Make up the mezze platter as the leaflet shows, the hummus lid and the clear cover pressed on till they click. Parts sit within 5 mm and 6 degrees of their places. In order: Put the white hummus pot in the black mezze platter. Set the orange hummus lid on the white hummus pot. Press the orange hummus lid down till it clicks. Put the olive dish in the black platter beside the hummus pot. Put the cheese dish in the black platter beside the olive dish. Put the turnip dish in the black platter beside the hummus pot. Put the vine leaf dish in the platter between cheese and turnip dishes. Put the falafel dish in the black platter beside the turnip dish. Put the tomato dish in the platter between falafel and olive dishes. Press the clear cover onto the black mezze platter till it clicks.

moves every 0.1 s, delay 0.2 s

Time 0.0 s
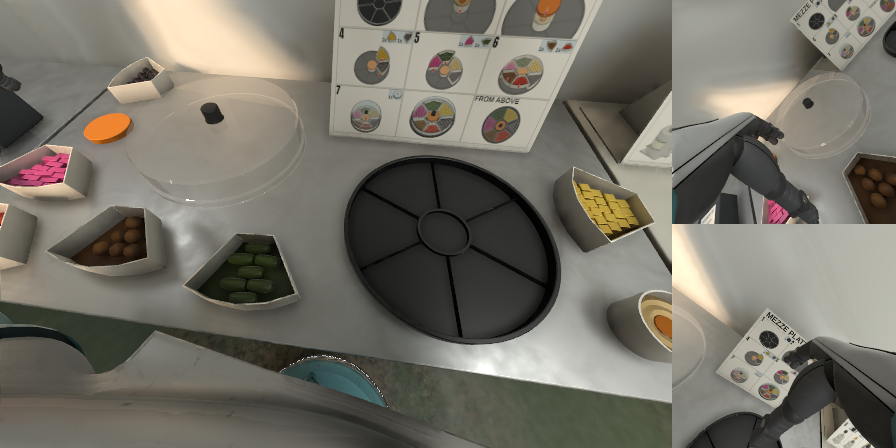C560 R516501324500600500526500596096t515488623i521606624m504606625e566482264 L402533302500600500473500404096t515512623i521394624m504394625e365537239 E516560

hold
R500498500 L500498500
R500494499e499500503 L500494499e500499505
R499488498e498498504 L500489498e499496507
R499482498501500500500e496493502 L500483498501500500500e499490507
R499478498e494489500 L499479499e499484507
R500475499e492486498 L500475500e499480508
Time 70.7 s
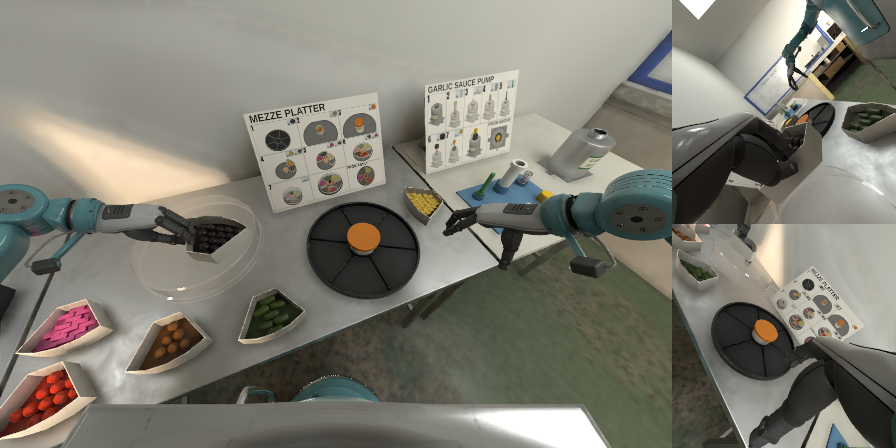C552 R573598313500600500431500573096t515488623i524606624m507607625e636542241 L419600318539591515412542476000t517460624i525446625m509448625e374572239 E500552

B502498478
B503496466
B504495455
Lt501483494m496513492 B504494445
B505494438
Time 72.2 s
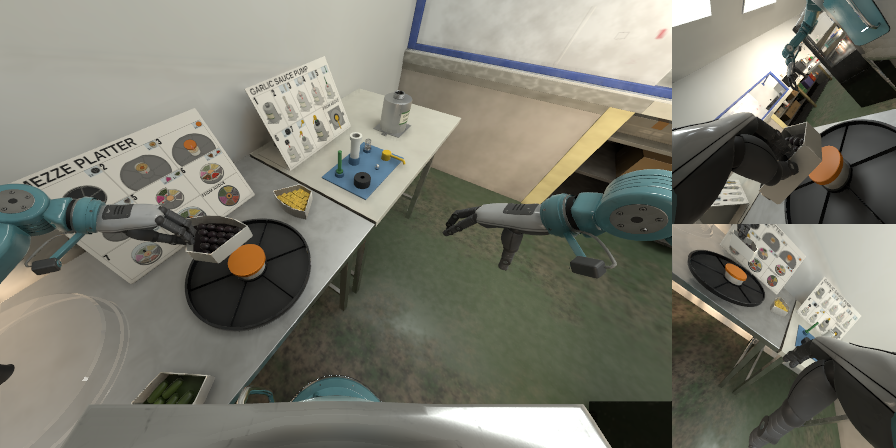C552 R573598313500600500431500573096t515488623i524606624m507607625e637542239 L419600318539591515412542476000t517460624i525446625m509448625e375572241 E500552

Lt501483493i497508496m496514491 B502497472
B502498484
hold
hold
Li498510496m498512492
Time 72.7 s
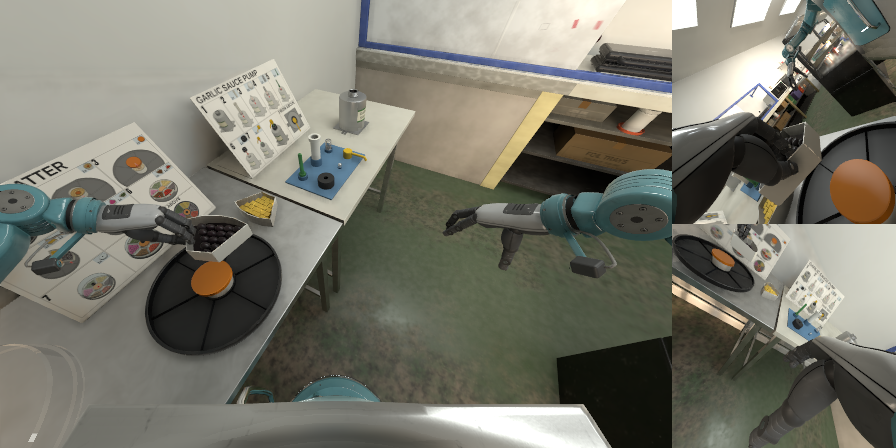C552 R573598313500600500431500573096t515488623i524606624m507607625e636542242 L419600318539591515412542476000t517460624i524445625m507449625e374572239 E500552

hold
hold
hold
hold
L501505506500503500500
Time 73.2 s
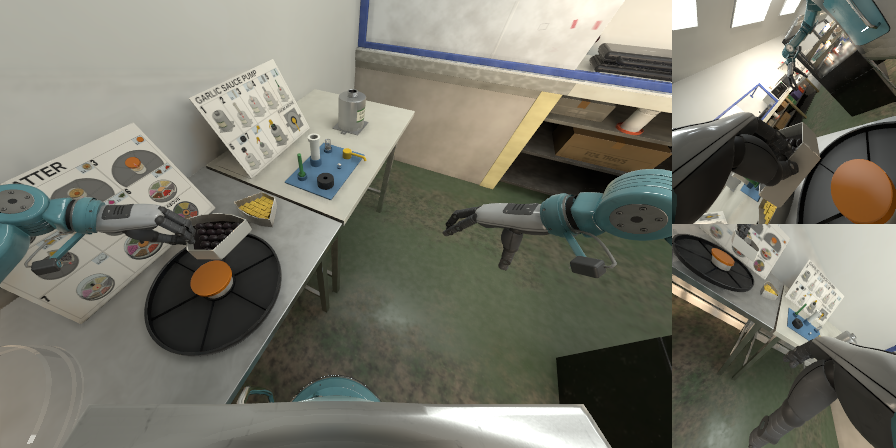C552 R573598313500600500431500573096t515488623i524606624m507607625e636542241 L419600318539591515412542476000t517460624i524446625m509449624e374572239 E500552

L502512514500506499500
L503520523501510499500
L504525528501513499500
L504526526501512499500
L504523520501509499500t499483494i498509497
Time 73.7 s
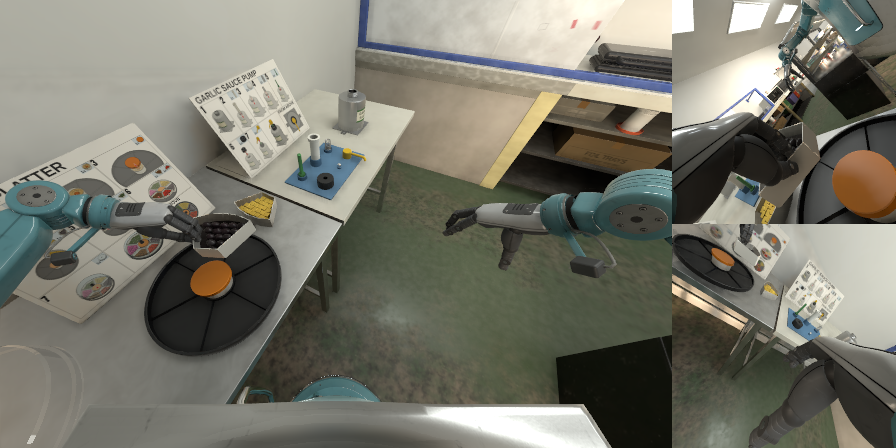C552 R573598313500600500431500573096t515488623i524606624m507607625e636542241 L420606325542590511411543486000t517460624i524446625m508449624e382578253 E500552

L502518511500505500500
L501514504
L500508501
hold
hold
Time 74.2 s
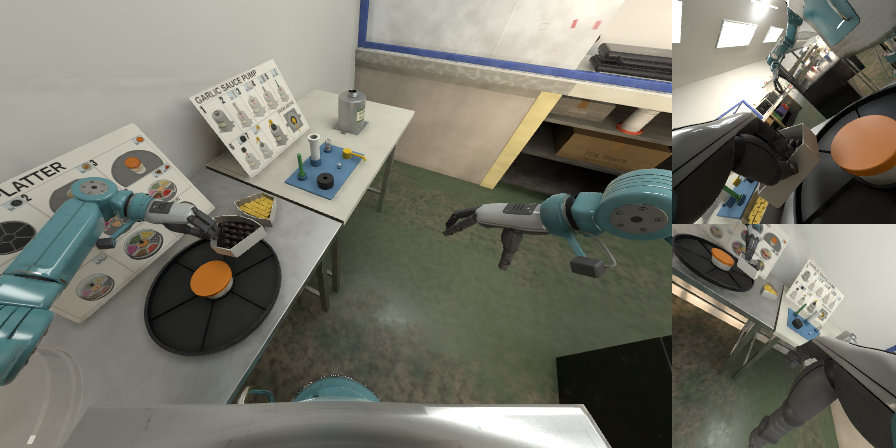C552 R573598313500600500431500573096t515488623i524606624m507607625e636542241 L421617332544590506410544497000t517460624i524446625m508449624e389580263 E500552

hold
L500499500500503501500
L500499501499506503500
L501498502499509504500
L501498502499510505500
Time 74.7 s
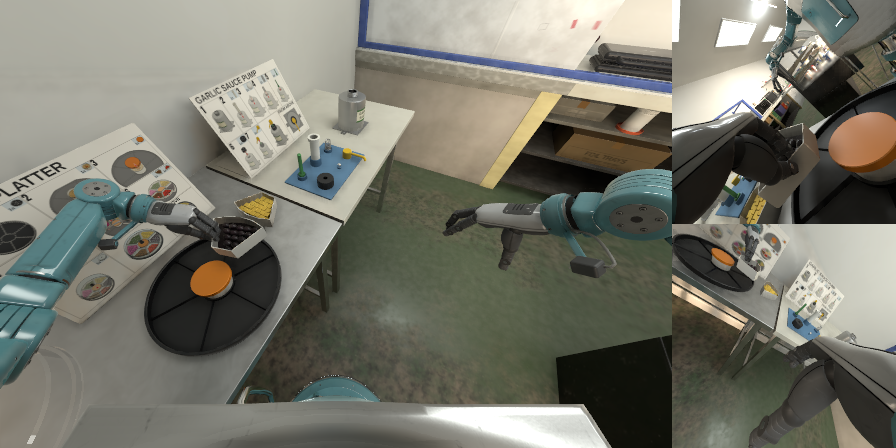C552 R573598313500600500431500573096t515488623i524606624m507607625e636542241 L421617332543590505410543499000t517460624i524446625m508449624e389579265 E500552

L501498501499509504500
L501499500499506503500
hold
L500499500500501500500
hold
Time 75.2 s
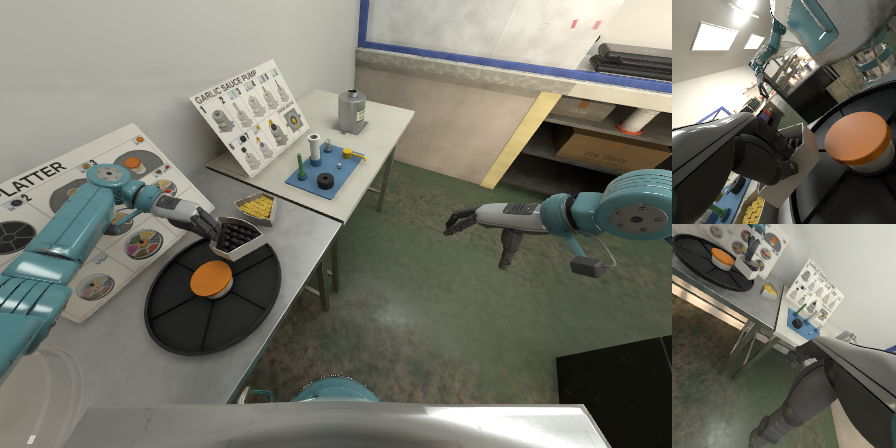C552 R573598313500600500431500573096t515488623i524606624m507607625e636542241 L421617333536593498408536512000t517460624i524446625m508449624e392577272 E500552

hold
L500500500
L500503500500500501500
L501508500499501501500
L501514500499501501500
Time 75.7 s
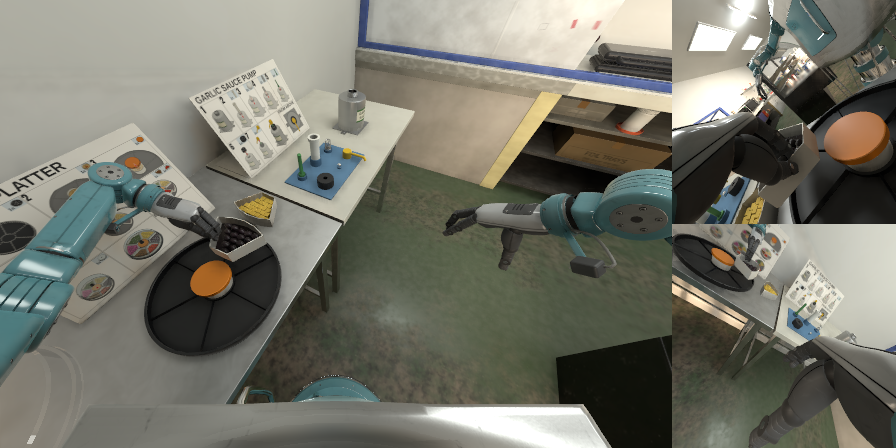C552 R573598313500600500431500573096t515488623i524606624m507607625e636542241 L421617333536593498408536512000t517460624i524446625m508449624e392576272 E500552

L501519501
L500521501
L500519501
L501515501
L501512502
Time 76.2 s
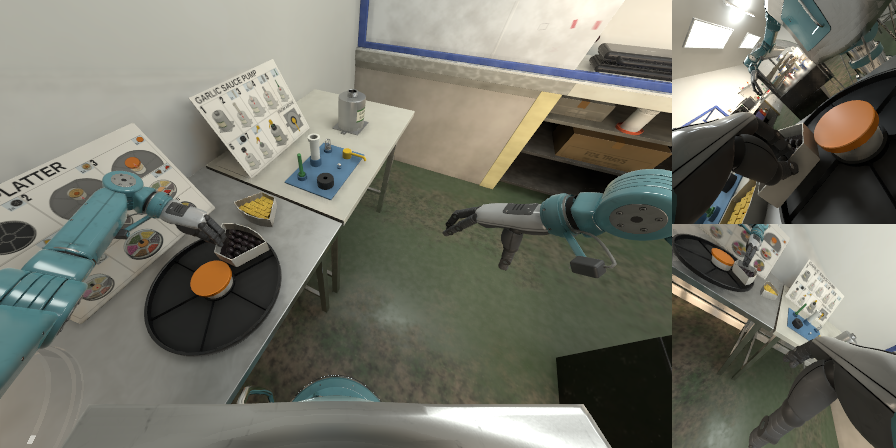C552 R573598313500600500431500573096t515488623i524606624m507607625e636542241 L422626333535594497407535513000t517460624i524446625m508449624e396578274 E500552

L501508501t498483493m497512493
hold
Lm498511494
Lm503507496
hold
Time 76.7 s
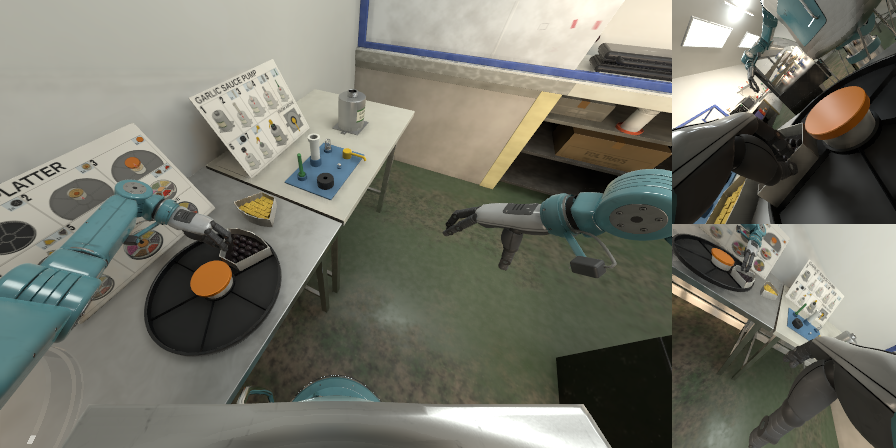C552 R573598313500600500431500573096t515488623i524606624m507607625e636542241 L422630333535594497407535513000t516460624i524445625m502450624e398579276 E500552

Lt499487495i499507497
Lt500496499i500503499m499503499
L500500500t500501500i500499500m497501500
Lt499502500m497500499
Lt499502500i499498500m498499499
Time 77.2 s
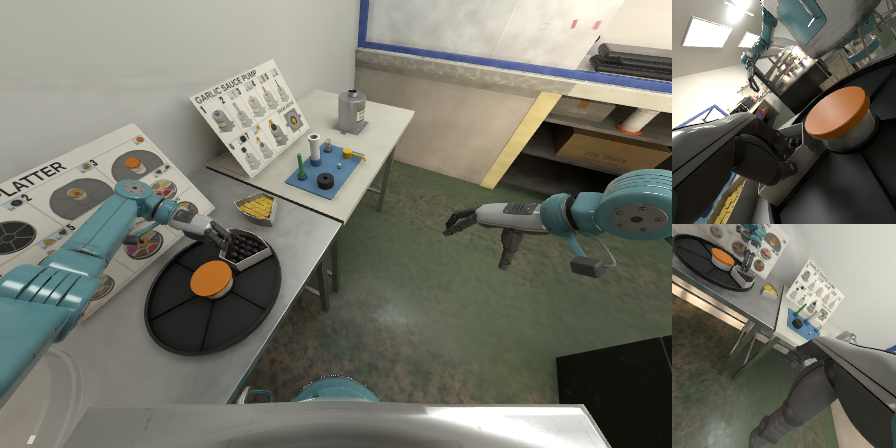C552 R573598313500600500431500573096t515488623i524606624m507607625e636542241 L422630333535594497407535513000t516461624i524445626m504449625e398579276 E500552

Lt499502500i500498500m499498499
Lt500506500i500494500m499493500
Lt500506500m502491501
Lm503492501
hold
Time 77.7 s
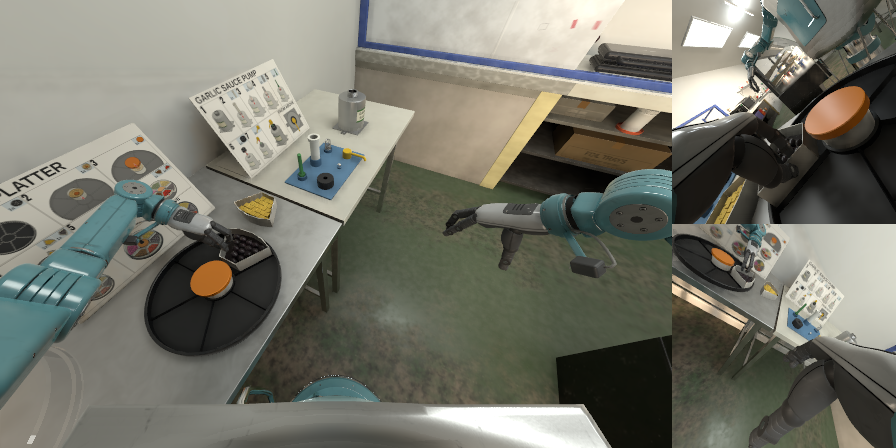C552 R573598313500600500431500573096t515488623i524606624m507607625e636542241 L422630333535594497407535513008t516466624i524440626m501444624e398579276 E500552

L500499500m503498500
L500492500
L499484500m502500500
L499474500t499500500
L500466500m501500500
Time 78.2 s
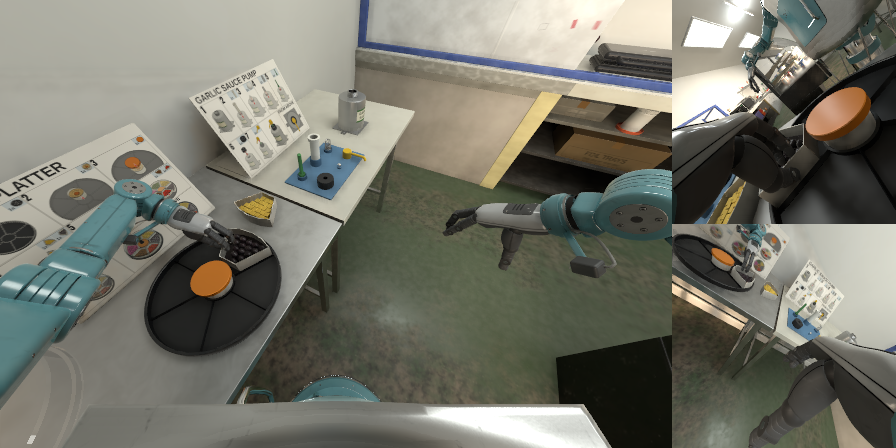C552 R573598313500600500431500573096t515488623i524606624m507607625e636542241 L422628333535594497407535513016t516469624i524438626m505438625e396578275 E500552

L500466500
L501470500e490491498
L500478500
L500485500
L500493500
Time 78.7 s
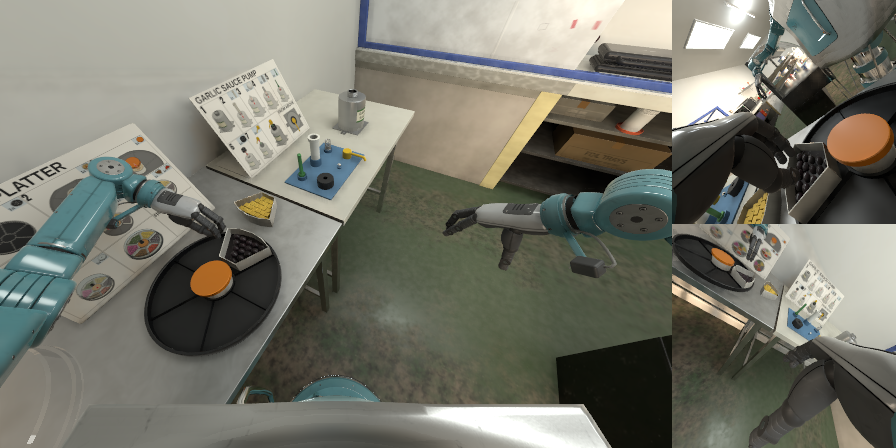C552 R573598313500600500431500573096t515488623i524606624m507607625e636542241 L422612333535594497407535513016t515469624i524438626m506438625e391574273 E500552

hold
hold
hold
B500500505
B500499512
B501499521
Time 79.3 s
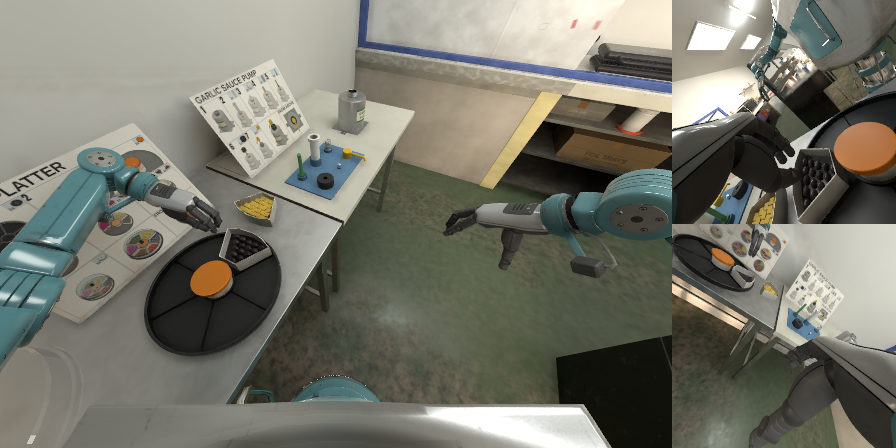C552 R573598313500600500431500573096t515488623i524606624m507607625e636542242 L422609333535594497407535513016t515469624i524438626m506438625e391574272 E500552

B502498529
B502498537
B502497545
B502497552
B502497557
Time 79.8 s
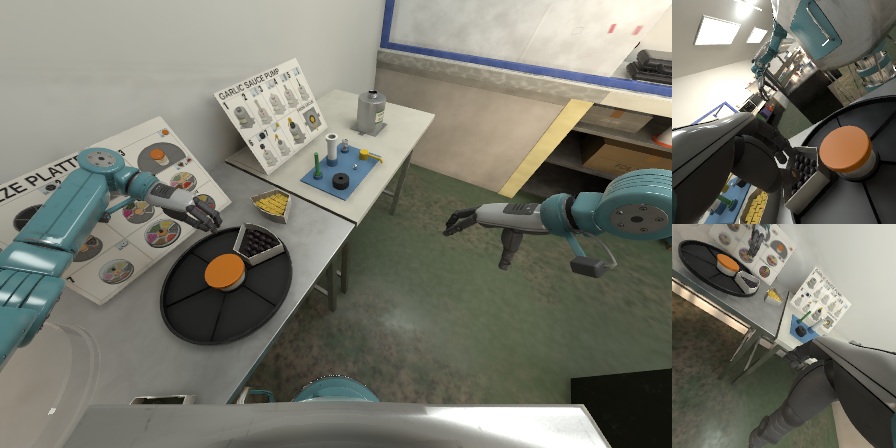C552 R573598313500600500431500573096t515488623i524606624m507607625e635542244 L422609333535594497407535513016t515469624i524438626m506438625e390574271 E500552

B502497563
B503496568
B503495572
B503495575
B503496578
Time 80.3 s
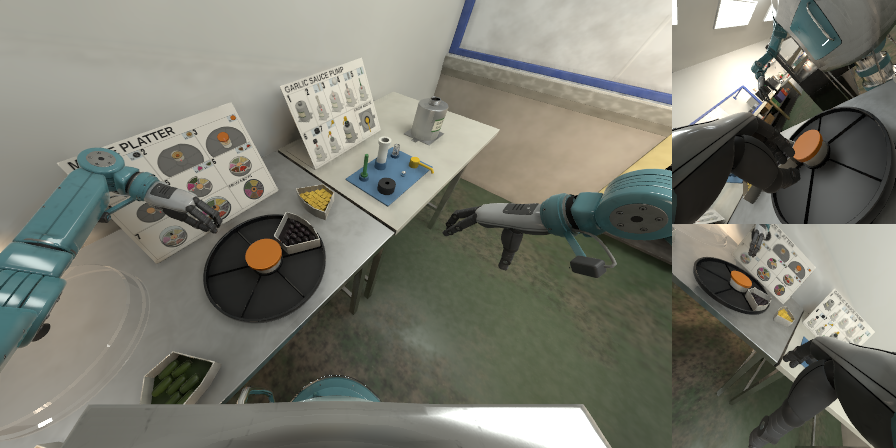C552 R573598313500600500431500573096t515488623i524606624m507607625e635542246 L422609333535594497407535513016t515469624i524438626m506438625e390574270 E500552

B504496579
B504495580
B503495579
B503496578
B503496575
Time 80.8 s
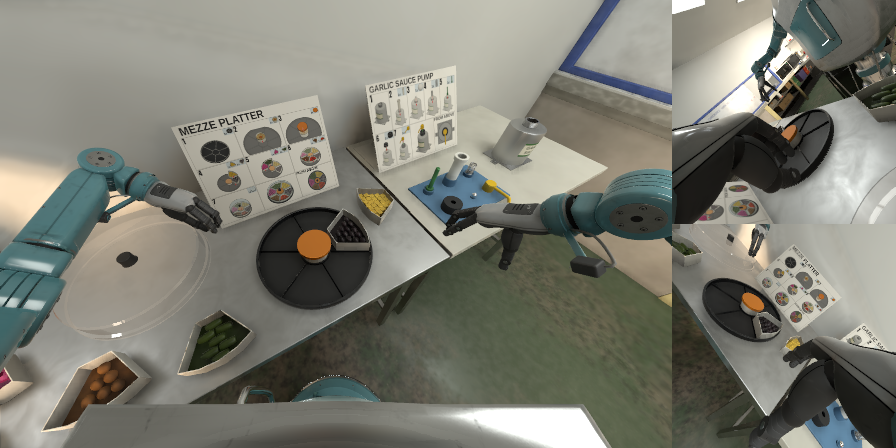C552 R573598313500600499431500573096t515488623i524606624m507607625e635542245 L422609333535594497407535512016t515469624i524438626m506438625e389574269 E500552

B503496572
B503496568
B503496564
B503496558
B502497551
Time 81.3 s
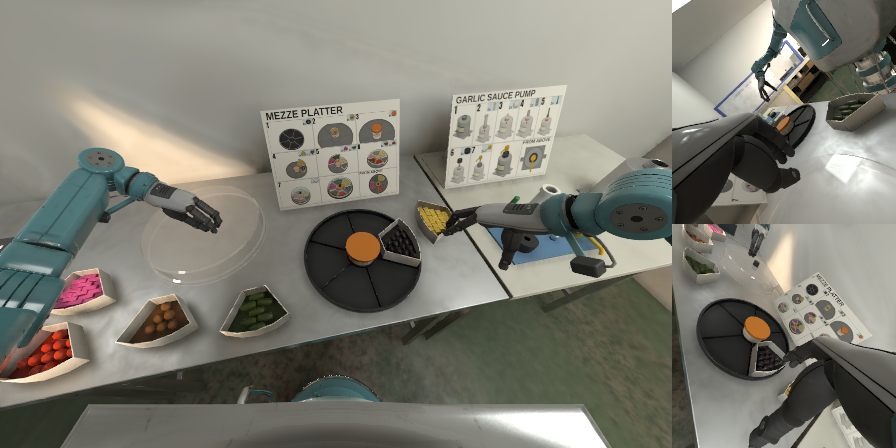C552 R573598313500600499431500573096t515488623i524606624m507607625e635542245 L422609333535594497407535513016t515469624i524438626m506438625e390574270 E500552

B502498544
B502498537
B501498529
B501499521
B500499513
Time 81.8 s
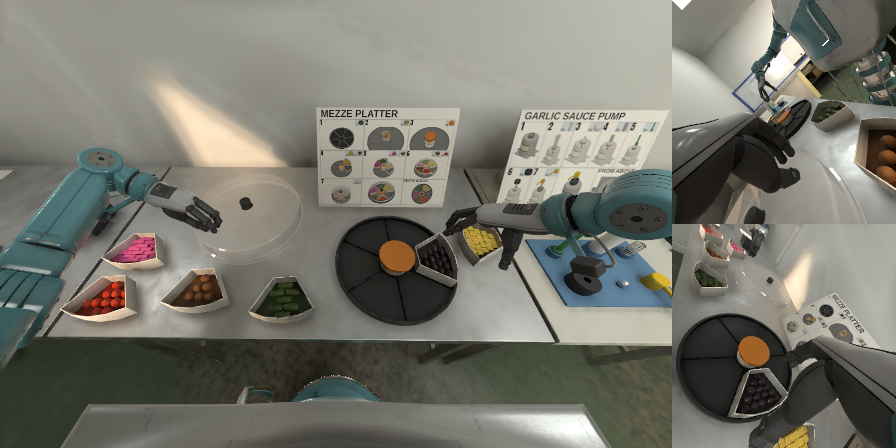C552 R573598313500600500431500573096t515488623i524606624m507607625e636542243 L422609333535594497407535513016t515469624i524438626m506438625e391574272 E500552

hold
hold
hold
hold
R500500501t500502501i500499500m500499500
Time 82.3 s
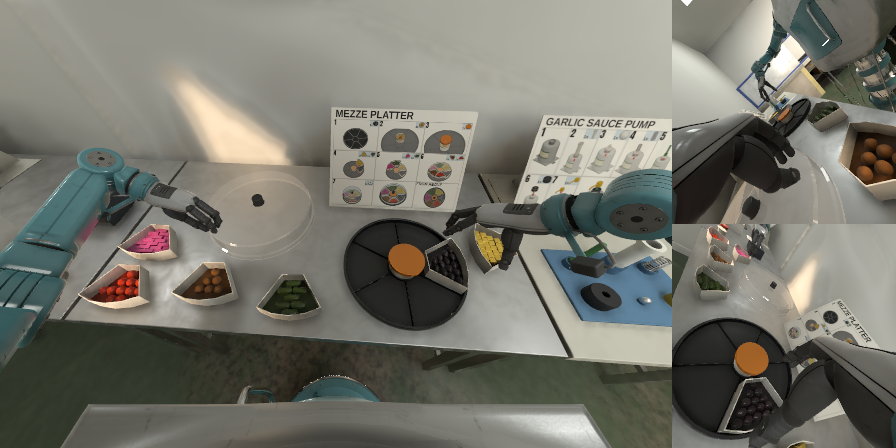C552 R573598313500600500431500573096t515488623i524606624m507607625e636542241 L422609333535594497407535513016t515469624i524438626m506438625e391574273 E500552

R503502506500497500500t500511501i500494501m500494500
R506504513499494499500t500516501i500489501m500488500
R510506522499490498500t500512501i500486501m500488500
R513508529499486498500t500508500i500488500m500488500
R516510533498483498500t500503499i500489500m500488500
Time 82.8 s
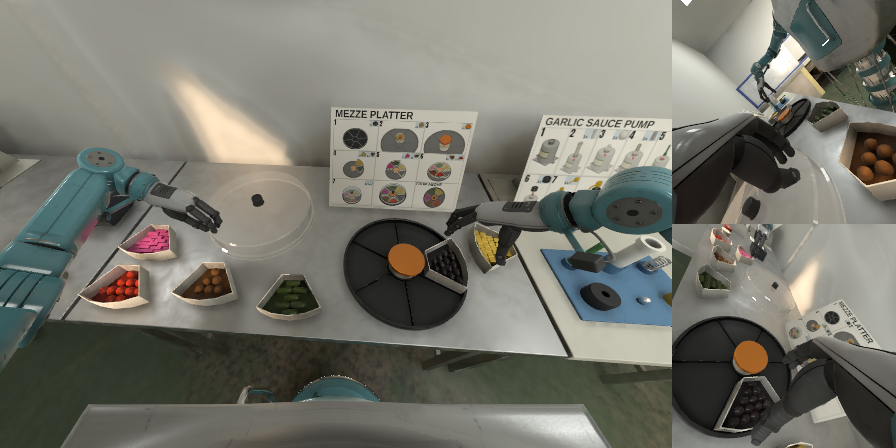C552 R574599317501600499427502569085t515498624i523597625m506598625e635545246 L422609333535594497407535513016t515469624i524438626m506438625e391574273 E500552

R517511535498482498500t500501498i500489500m500488500
R516511532499482497500t500507499i500488500m500488500
R516511528500483497500t500511500i500489500m500488500
R520513523500483497500t500511500i500488500m500488500
R523515518499483497500t500511500i500488500m500488500
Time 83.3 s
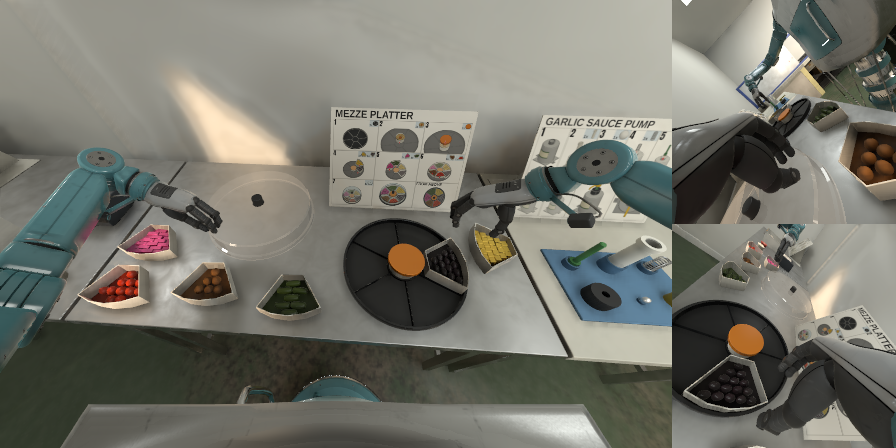C552 R583605333505600497410506543057t515507624i523579626m506580625e627554262 L422609333535594497407535513016t515469624i524438626m506438625e391574273 E500552

R525519507499483497500t500510500i500489500m500488500
R525521497500484497500t500510500i500494500m500495500
R521522493501488497500t500511500i500496500m500495500
R515521494500492498500t500501500m500498500
R508518496500496498500t500504499i500496499m500495499
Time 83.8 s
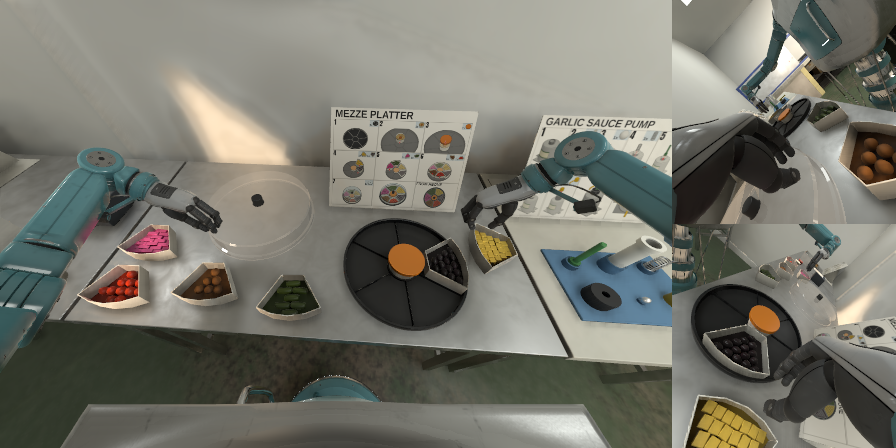C552 R595614338510599498402510514026t515523625i523564626m506565626e622558269 L422609333535594497407535513016t515469624i524438626m506438625e391574273 E500552

R504514499t500504500i500499500m500499500
R501508500t500505499i500498499m500498499
Rt500509498i500497499m500497499
Rt499500500i500501500m500501500
Rt500500501
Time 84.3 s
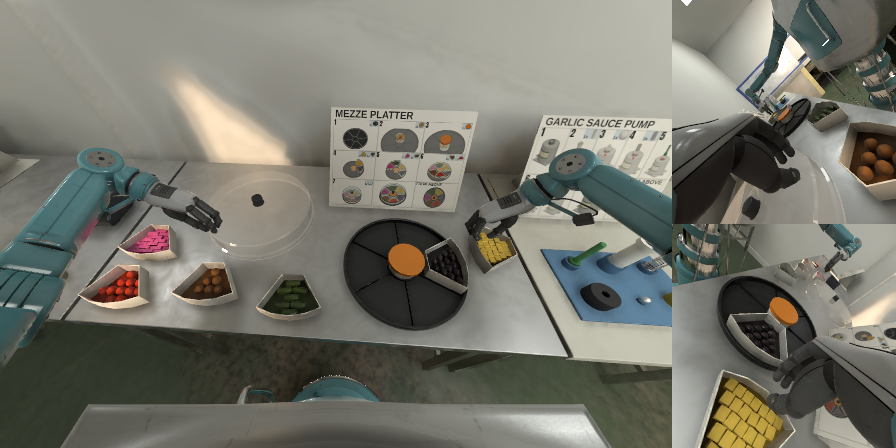C552 R598621337512599499401512509016t516530624i523561625m506561625e621560269 L422609333535594497407535513016t515469624i524438626m506438625e391574273 E500552

hold
R500503500
R500510500
R500516499
R500518500
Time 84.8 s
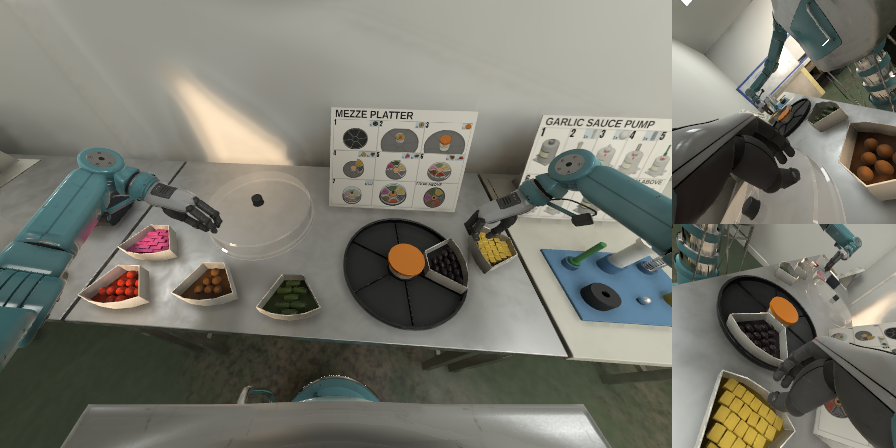C552 R598622337512599499401512509016t515531625i523562625m506562625e621561269 L422609333535594497407535513016t515469624i524438626m506438625e391574273 E500552

R500517500
R500514500e497502503
R500510500
hold
hold
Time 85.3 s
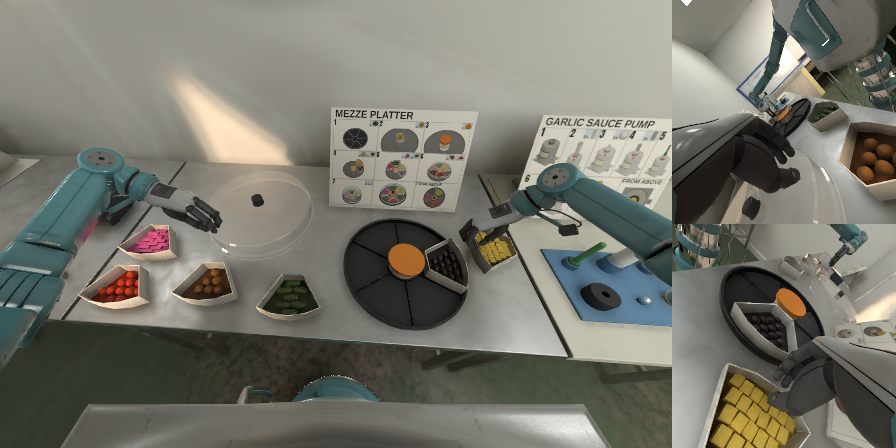C552 R598631337512599499401512509016t515531625i523562625m506562625e619563270 L422609333535594497407535513016t515469624i524438626m506438625e391574273 E500552

hold
Rt500504500i500498500m500498500
Rt500506500i500496500m500495500
Rt500506500i500495500
Rt500506500i500495500m500495500
Rt500505500i500495500m500495500
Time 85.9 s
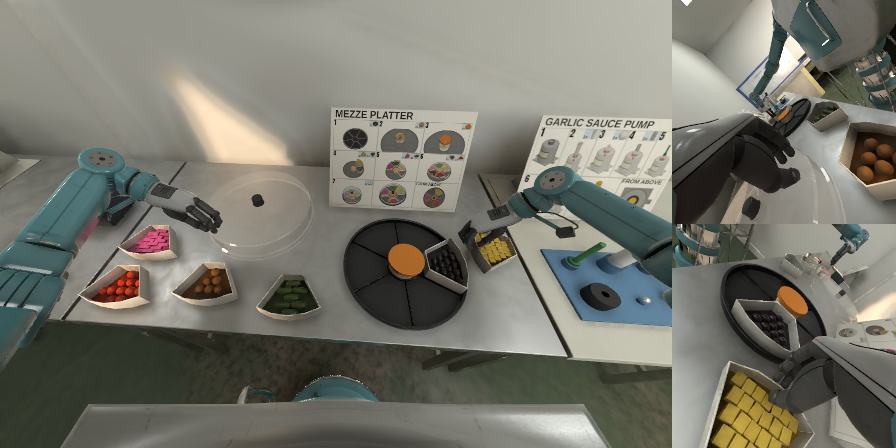C552 R598631337512599499401512509008t515536625i524559625m506558625e619564270 L422610333535594497407535513016t515469624i524438626m506438625e391574273 E500552

Rt500505500i500495500m500495500
R500499500i500495500m500495500
R500493500t500505498i500498499m500499499
R500486500t501514495i499495498m499496497
R500478500t502521491i498492496m499493495
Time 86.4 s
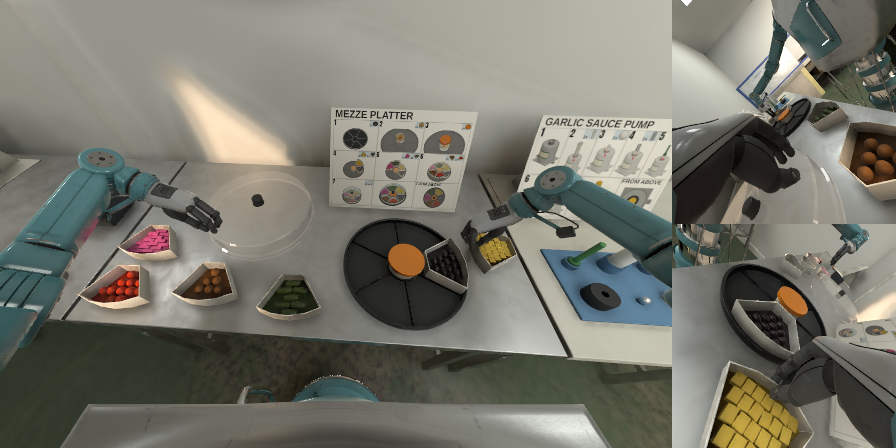C552 R598630337512599499401512509000t515539625i524553626m507554626e619563270 L422610333535594497407535513016t515469624i524438626m506438625e391574273 E500552

R500473500t502522491i497491496m499491495
R500471500i497490496m499490495
R500474500
R500481500
R500487500
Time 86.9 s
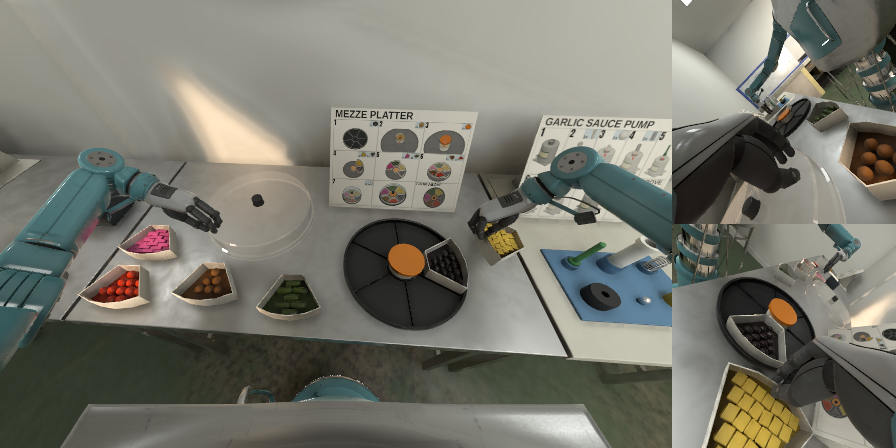C552 R598617337512599499401512509000t515541624i523554625m505554625e622558269 L422610333535594497407535513016t515469624i524438626m506438625e391574273 E500552

R500493500
hold
hold
hold
R497500501500503500500
R495499503499507500500
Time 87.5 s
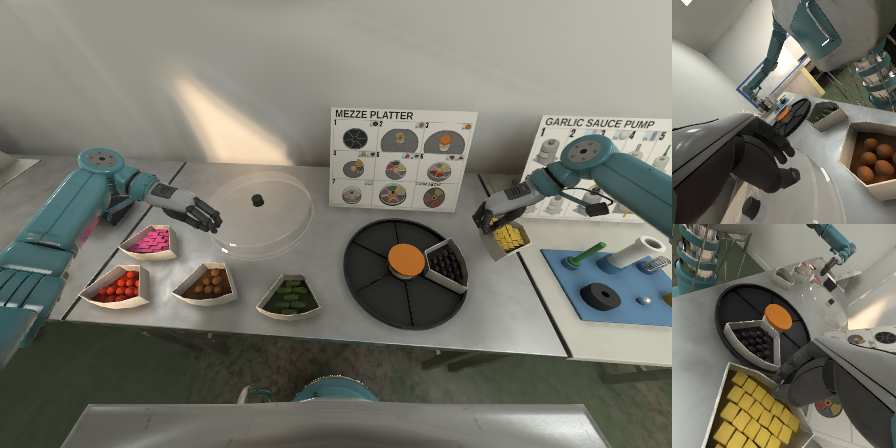C552 R598614337512599499401512509000t515541624i523554625m505553625e623557269 L422610333535594497407535513016t515469624i524438626m506438625e391574273 E500552

R493499504499513499500
R491499506500517499500
R490500506500519499500
R490499507500519499500
R489499507499519500500
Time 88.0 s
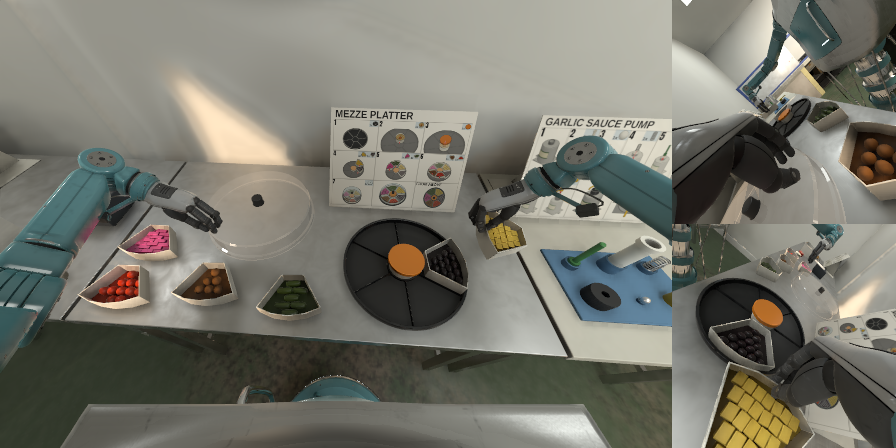C552 R595614339513599496405513529000t515541624i523554625m505553625e624557267 L422610333535594497407535513016t515469624i524438626m506438625e391574273 E500552

R489499507499519500500e502496499
R489500507499519499500
R489499507500520499500
R489499507500520500500
R490499506499519500500
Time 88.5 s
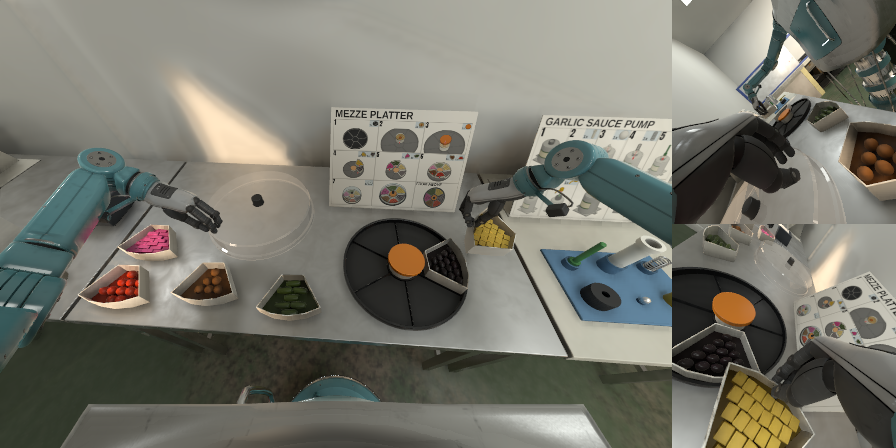C552 R589613342511599490421515560000t515541624i523554625m505553625e624556267 L422609333535594497407535513016t515469624i524438626m506438625e391574273 E500552

R490499507499519500500m500492496
R489499507499520500500
R489499507499520500500
R489499507499519500500
R490499507499519500500
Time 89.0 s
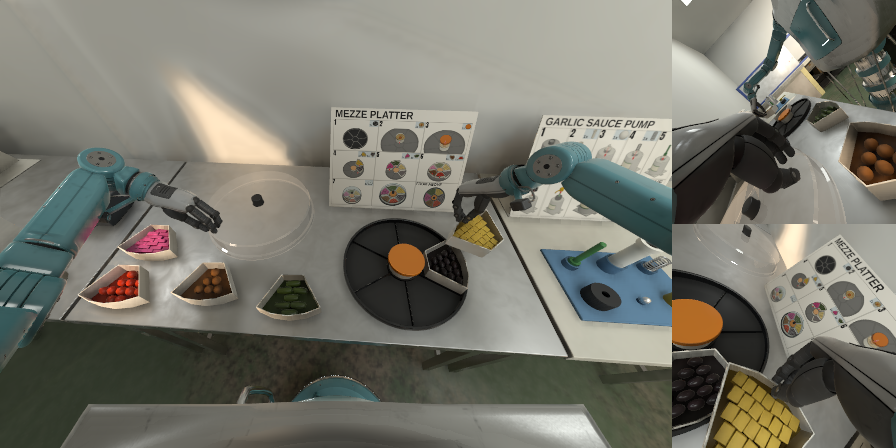C552 R583613346507599485448516584000t515541624i523554625m505554625e623557268 L422609333535594497407535513016t515469624i524438626m506438625e391574273 E500552

R489500506499520500500
R490500506499520500500
R490499506499519500500
R490499507499519500500
R489499507499520500500
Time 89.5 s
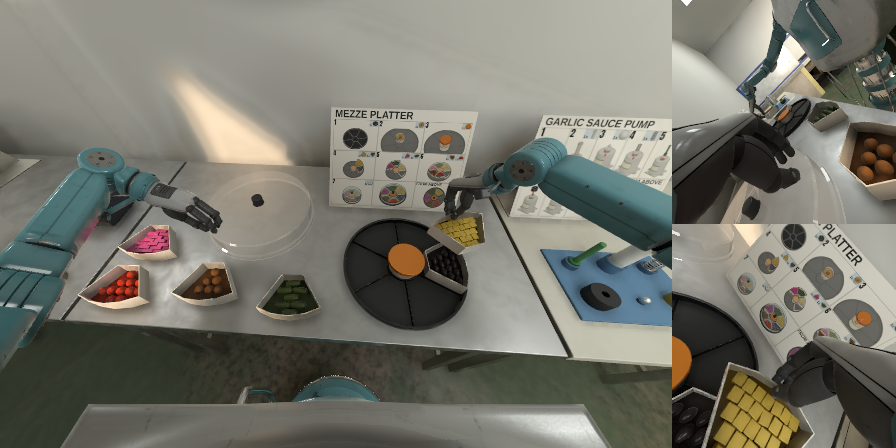C552 R578613349501598482480518596000t515541624i523554625m505554625e620559272 L422609333535594497407535513016t515469624i524438626m506438625e391574273 E500552

R490499506499520500500
R490499506499519501500e490501512
R490500506499519501500e489500512
R491500506499520500500
R491500505499519500500
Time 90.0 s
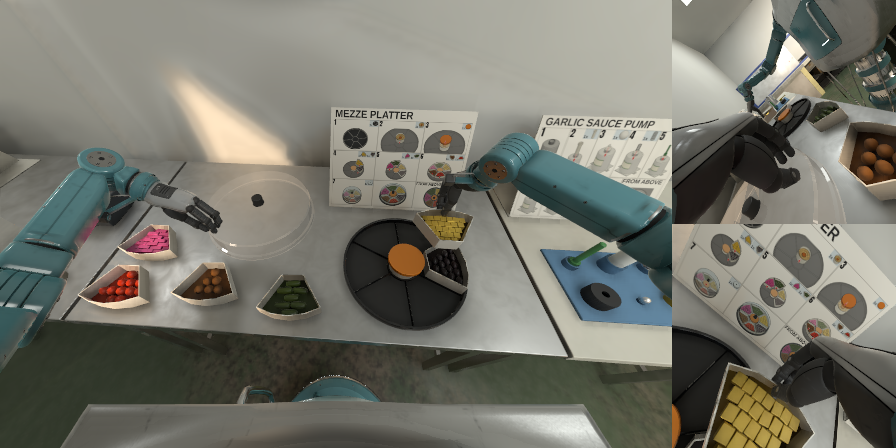C552 R572613352493598481515519597000t515541624i523554625m505554625e614560278 L422609333535594497407535513016t515469624i524438626m506438625e391574273 E500552

R493501504499519501500
R494502504499516501500
R494504503499513500500
R494507503500507500500t502521491i498489495
R495510503
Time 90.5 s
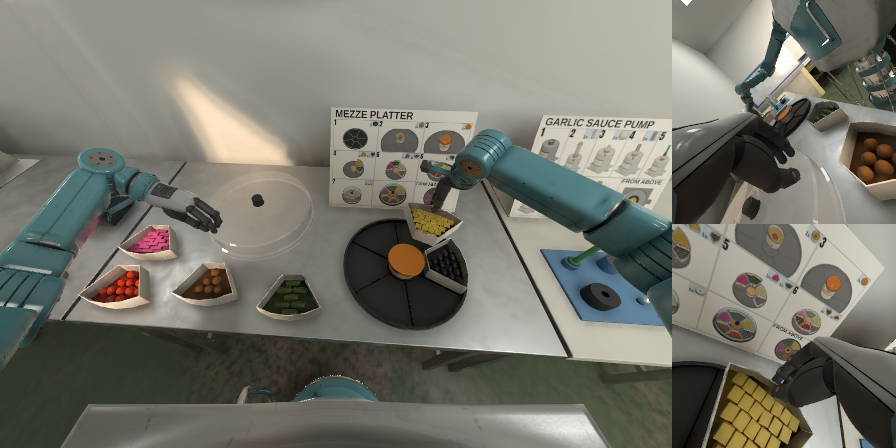C552 R568614355486598483545522587000t515541624i523554625m505554625e608563284 L422610333535594497407535513016t515469624i524438626m506438625e391574273 E500552

R497507502
hold
hold
R500502499499502500500
R500505499499503499500
